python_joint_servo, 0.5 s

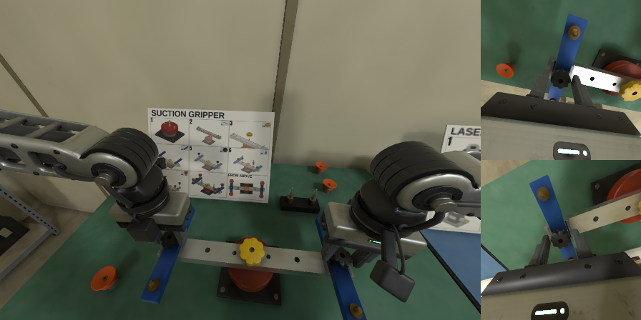R joints 90 56 -87 142 -88 92 94, 273 -171 123, 0 0 -100, 14 99 0, 43. L joints 111 53 -110 141 -84 79 -93, 276 169 123, 0 0 -100, 3 -100 0, 43. Torso joints 417. Base. Head 5 38. Camera 126 8 454, 79 7 -61, 9 -100 0
right.servo_j([1.572, 0.970, -1.522, 2.473, -1.528, 1.603, 1.640])
right.gripper.move(0.043)
left.servo_j([1.943, 0.931, -1.911, 2.466, -1.464, 1.374, -1.626])
left.gripper.move(0.043)
torso.move(0.417)
base.move(0.000, 0.000, 0.000)
head.move(0.094, 0.656)

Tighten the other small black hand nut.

right.servo_j([1.548, 0.967, -1.497, 2.475, -1.536, 1.620, 0.539])
left.servo_j([1.963, 0.922, -1.931, 2.465, -1.458, 1.365, -0.519])
